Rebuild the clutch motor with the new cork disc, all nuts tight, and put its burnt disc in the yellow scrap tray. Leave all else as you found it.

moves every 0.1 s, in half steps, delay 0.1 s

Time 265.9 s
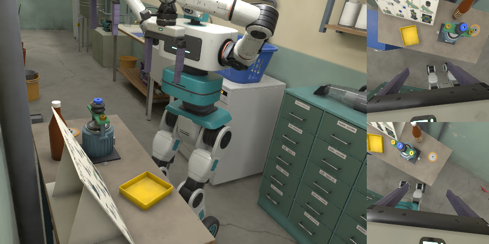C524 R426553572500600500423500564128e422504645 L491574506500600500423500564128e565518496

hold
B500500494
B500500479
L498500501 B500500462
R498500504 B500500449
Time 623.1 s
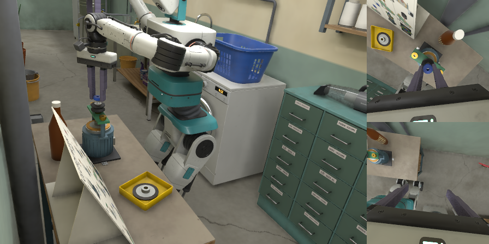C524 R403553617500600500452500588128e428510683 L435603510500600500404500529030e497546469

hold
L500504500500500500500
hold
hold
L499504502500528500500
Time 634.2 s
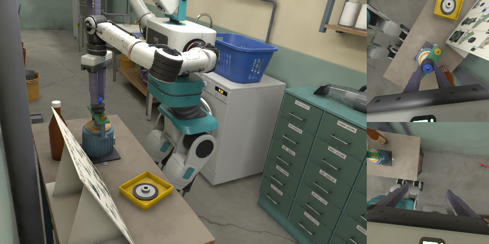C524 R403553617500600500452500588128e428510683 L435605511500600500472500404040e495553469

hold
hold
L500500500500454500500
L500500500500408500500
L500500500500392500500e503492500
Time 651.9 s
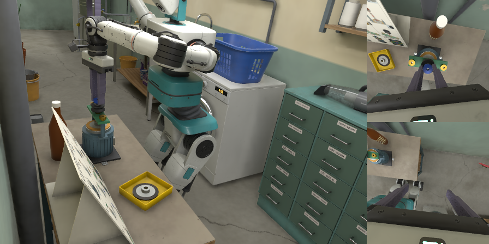C524 R403553617500600500452500588128e428510683 L435605511500600500442500582030e497545469

L500500500500610500500
L500500500500610500500
L500500500501610498500e498508499
L500500500501610498500
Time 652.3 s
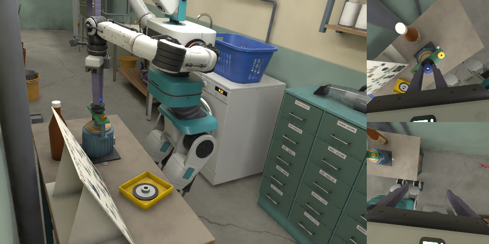C524 R403553617500600500452500588128e428510683 L435605511500600500522500598030e497547469

L500500500501610498500
L500500500501608498500
L500500500501604498500e501504498
L500500500501578498500
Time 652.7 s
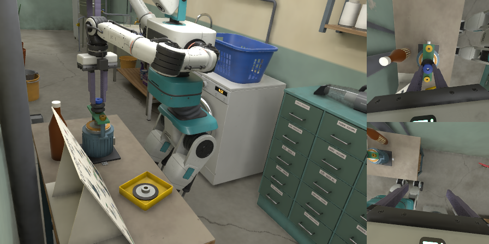C524 R403553617500600500452500588128e428510683 L435605511500600500581500558030e497549469

L500500500501550498500
L500500500501538498500
L500500500501536498500
L500500500501536498500
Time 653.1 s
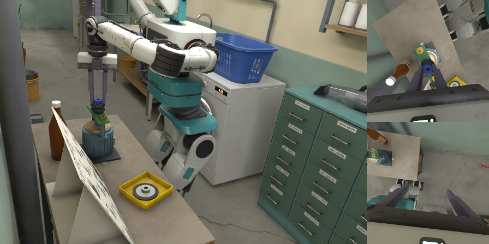C524 R403553617500600500452500588128e428510683 L435605511500600500599500512030e497550469

L500500500501542498500
L500500500501568498500
L500500500501594498500e497504500
L500500500500606500500
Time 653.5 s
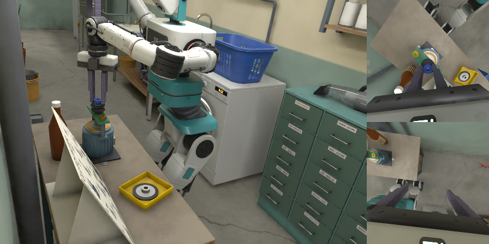C524 R403553617500600500452500588128e428510683 L435605511500600500595500468030e496551469

L500500500500608500500
L500500500498610499500e497508500
L498500499500610500500
L498500499500610500500e496502502
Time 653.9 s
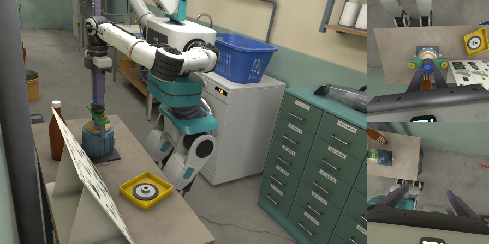C524 R403553617500600500452500588128e428510683 L435605511500600500550500413030e496552469

L498500499500604500510
L500500500500574500500
L500500500498542499500
L500500500500518500500
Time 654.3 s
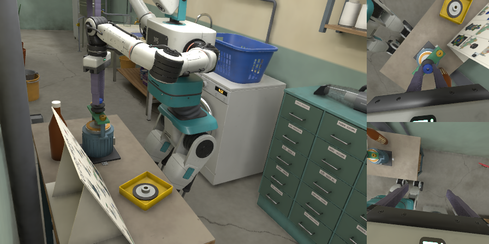C524 R403553617500600500452500588128e428510683 L435605511500600500480500402031e496554469

hold
L500500500500500500500
hold
hold
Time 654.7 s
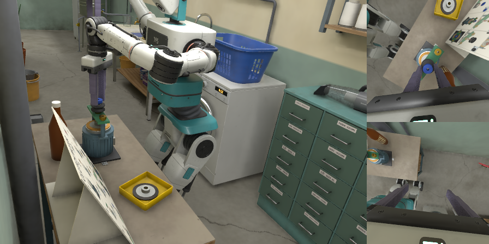C524 R403553617500600500452500588128e428510683 L435605511500600500472500404040e496554469

hold
L500500500500456500500
L500500500500412500500e503492500
L500500500500396500500
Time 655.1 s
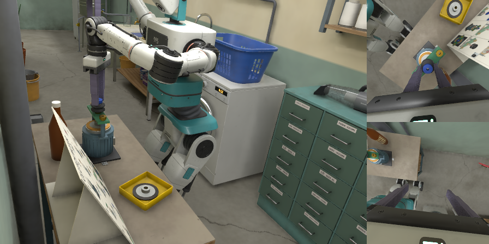C524 R403553617500600500452500588128e428510683 L435605511500600500505500400040e496553469

L500500500500392500500
L500500500500390500500e503492500
L500500500500390500500
L500500500500392500500
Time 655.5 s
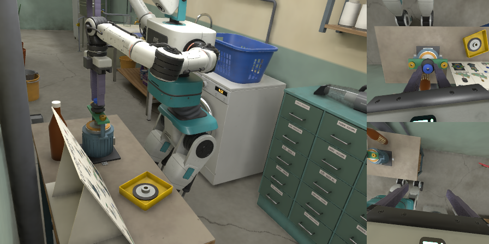C524 R403553617500600500452500588128e428510683 L435605511500600500577500436040e496552469

L500502500500392500500e502488501
L500500500500390500500
L500498500500390500500
L500500500500390500500
